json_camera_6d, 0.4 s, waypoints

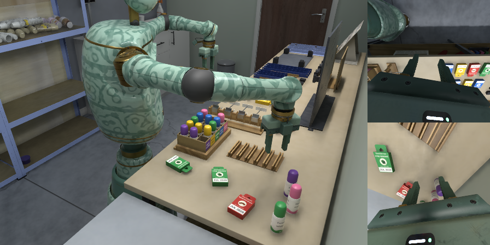R 310 85 976, 2 87 50, 97 -13 19, 50. L 136 -302 1617, 2 87 49, 71 -36 61, 50. Base. Camera 697, -2 -88 -48
{"right": {"position": [0.310, 0.085, 0.976], "rotation": [-0.232, -0.482, 0.845, 0.973, -0.130, 0.192], "gripper": 0.050}, "left": {"position": [0.136, -0.302, 1.617], "rotation": [-0.706, -0.337, 0.622, 0.707, -0.362, 0.607], "gripper": 0.050}, "base": [0.000, 0.000, 0.000]}

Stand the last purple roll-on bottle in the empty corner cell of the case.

{"right": {"position": [0.354, 0.126, 0.931], "rotation": [-0.232, -0.476, 0.848, 0.972, -0.138, 0.189], "gripper": 0.050}, "left": {"position": [0.136, -0.302, 1.617], "rotation": [-0.706, -0.338, 0.622, 0.708, -0.361, 0.607], "gripper": 0.050}, "base": [0.000, 0.000, 0.000]}
